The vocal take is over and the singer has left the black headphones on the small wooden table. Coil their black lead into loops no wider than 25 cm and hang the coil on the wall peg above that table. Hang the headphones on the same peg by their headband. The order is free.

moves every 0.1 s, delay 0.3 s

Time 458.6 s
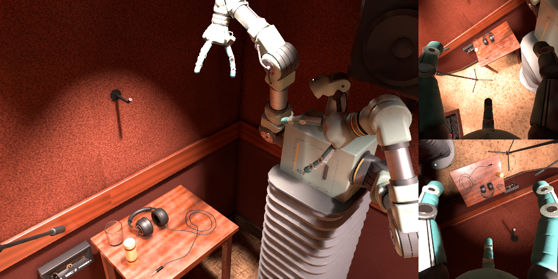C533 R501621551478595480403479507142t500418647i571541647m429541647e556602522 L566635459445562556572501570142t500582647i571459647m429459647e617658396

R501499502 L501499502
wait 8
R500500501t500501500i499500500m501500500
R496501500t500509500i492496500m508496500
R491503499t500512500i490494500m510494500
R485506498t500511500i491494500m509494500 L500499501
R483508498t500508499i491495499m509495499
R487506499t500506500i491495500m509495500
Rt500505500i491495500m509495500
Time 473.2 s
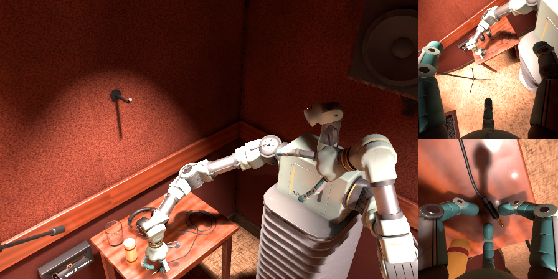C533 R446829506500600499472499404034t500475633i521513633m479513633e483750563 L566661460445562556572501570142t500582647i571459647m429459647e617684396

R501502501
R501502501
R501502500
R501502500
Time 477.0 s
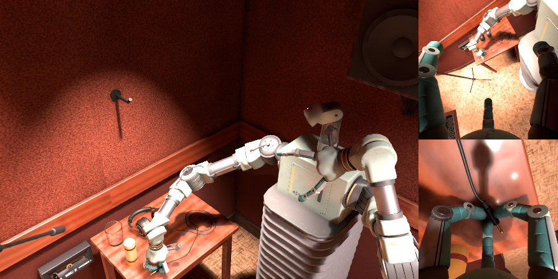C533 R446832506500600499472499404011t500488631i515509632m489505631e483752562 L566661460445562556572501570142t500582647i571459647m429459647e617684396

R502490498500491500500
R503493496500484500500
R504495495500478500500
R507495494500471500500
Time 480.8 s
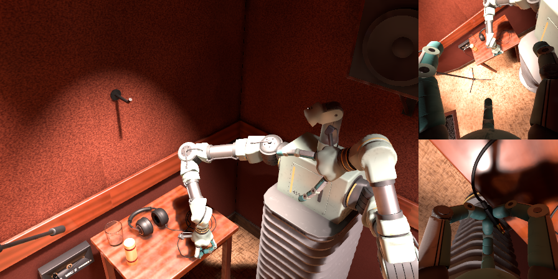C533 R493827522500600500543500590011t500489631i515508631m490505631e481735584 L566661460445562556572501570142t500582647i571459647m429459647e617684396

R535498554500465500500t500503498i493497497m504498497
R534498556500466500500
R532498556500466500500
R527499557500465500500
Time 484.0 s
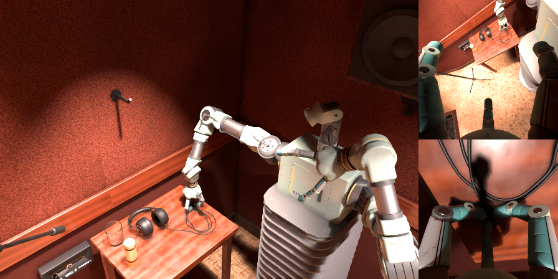C533 R479831600500600500400500494010t500489631i515509631m490504630e505712627 L566661460445563556572501570142t500582647i571459647m429459647e617684396

R511499507500514500500
R511499507500513500500
R510499506500511500500
R509499505500507501500
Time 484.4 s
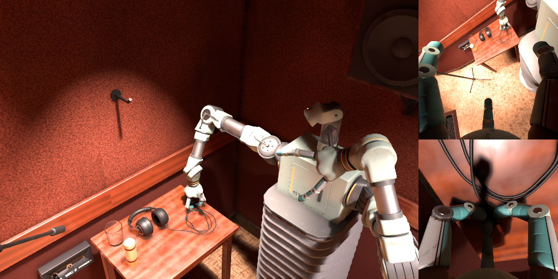C533 R481831602500600500400500505010t500489631i515509631m490504630e506711627 L566661460445563556572501570142t500582647i571459647m429459647e617684396

R506499504
R504499503500501500500
Ri494494496m505502499
hold
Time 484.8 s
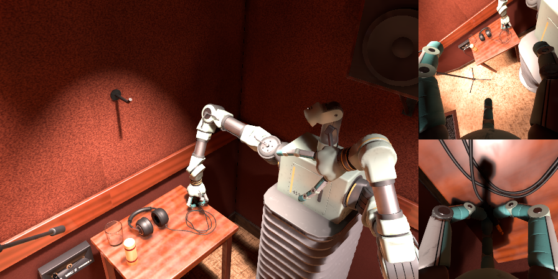C533 R485831604499600500402499518010t500489631i515509631m490504630e507710629 L566661460445563556572501570142t500582647i571459647m429459647e617684396

hold
hold
hold
hold
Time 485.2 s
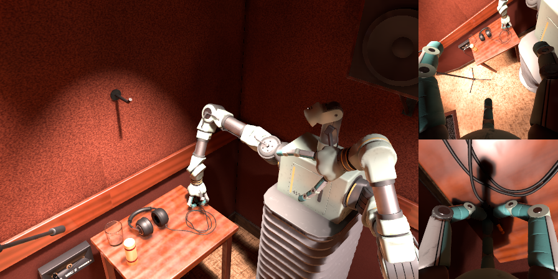C533 R485832605500600500402500518010t500489631i515508632m490504631e507710629 L566661460445563556572501570142t500582647i571459647m429459647e617684396

Ri494496496m503501498 L495508503500500501500t500497500i498501500m502501500
Rt500501499i497498499m501500499 L487518506501500502500t500489500i490506500m510506500
Rt500499500i501500500m499500500 L476531510502501503500t500488500i490506500m510506500
R501498499t500498500i501501500m498501500 L469540512502501504500t500495501i497502501m503502501
R501493499t500497500i502501499m497502500 L465545513502501505500t500489502i485509503m515509503
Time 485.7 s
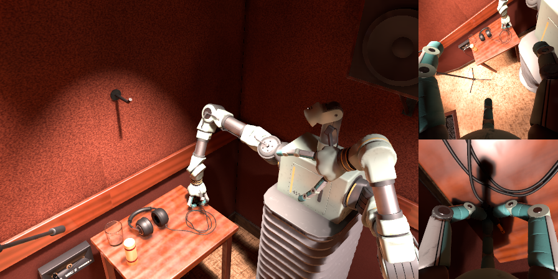C533 R485831605500600500402500518010t500489631i515508632m490504630e507710629 L564663460445562556572501570142t500580647i569460647m431460647e615686396

R501485499t500496500i503502499m496503500 L464546514503501505500t500501500i497501500m503501500
R500474499500504501500t500492500i505503500m494505501e515487511 L465546514503501505500t500501498i500500498m500500498e475548504
R498465497499509502500t500493501i503502501m494505502 L465547515503501505500t500503499i502499499m498499499
R494464493498517503500t500495501i500500501 L465546515502501506500t500486501i484509501m516509501
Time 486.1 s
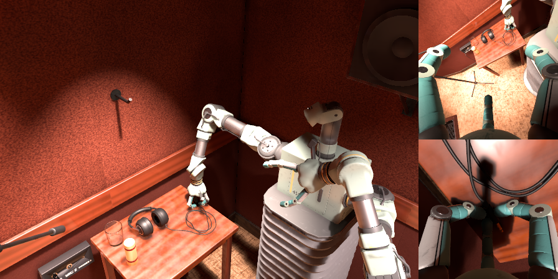C533 R485830604500600500402500518015t500486631i517509632m488505630e508709629 L552678465443558558573503569116t500567648i557468649m443468649e607701395

R491466490497523504500 L464547515502501506500t500499500i501500500m499500500
R488467487496529505500 L464546514502501505500
R487467485495532506500i499500500 L463546514503500505500i509494498m490495498
R486472484495533506500e512499507 L464546515503500505500e487549518
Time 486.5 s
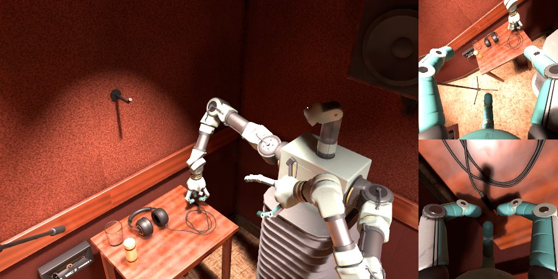C533 R483819603497600499405498532027t500479632i520511632m482510632e515703634 L538695471440552561573506568104t500563648i551471649m449471649e600719398

R485478483495533506500e507505505 L466547516503501505500i502499499e488549521
R484485483496534506500 L467548517502501505500e489547523
R484489482496534506500 L468549518502501506500
R483492482496534506500 L469549519502500506500
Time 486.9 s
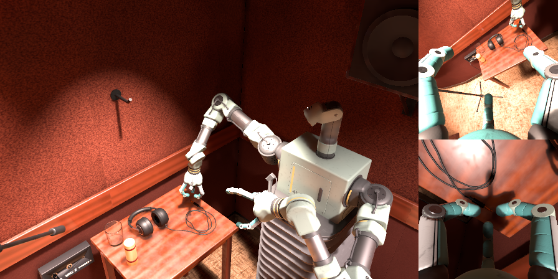C533 R477808597489599496426494567027t500478632i519511632m482511632e520702637 L524713476437546563574507567121t500569647i559466647m441466647e595737405

R483492482495534506500 L471549520503500505500
R483493481495534506500 L473549522503501505500
R483493481495533506500 L475550523503501506500e500544533
R483493481496533506500 L477551525503501506500e501543536
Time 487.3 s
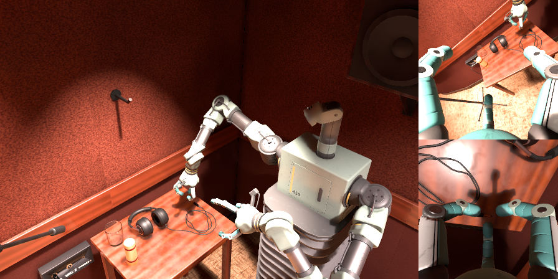C533 R470805591480598498461494592027t500478632i519511632m482511632e518705636 L511731483435540565574510567121t500569647i559466647m440466647e593754414

R483493482496534506500 L479551526503500506500e502540537
R483493481496534506500 L480551527503500506500e503536537
R483493482495534507500 L482551528503501506500e503533537
R483492481495533507500 L483551529503501506500e503529538
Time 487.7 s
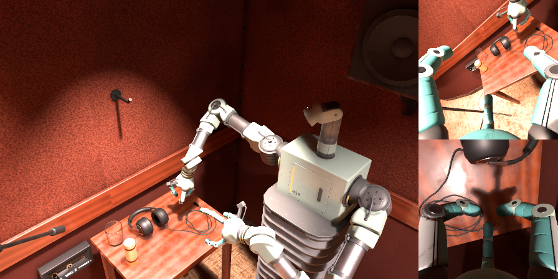C533 R463802584473596502503498600027t500478632i519511632m482511632e512709632 L501750492434532568574513566122t500569647i560466647m440466647e594769426

R484493483496532506500 L483551529502501506500e502525538
R486493484496528505500 L483550528502500506500e500521538
R488494486497524504500 L484548527503500505500e498518536
R492495490498518503500 L487538522502500504500e496512530
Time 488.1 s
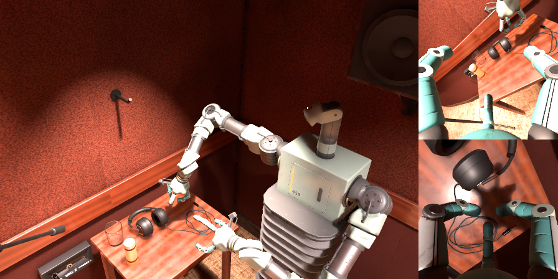C533 R456800578468594510544506589027t500478632i519511632m482511632e504713626 L494769503433525570574516566122t500569647i560466647m440466647e595781440

R494496493499512502500 L492527516502501503500
R498497497499506502500 L496514508
L499506503500500501500
hold
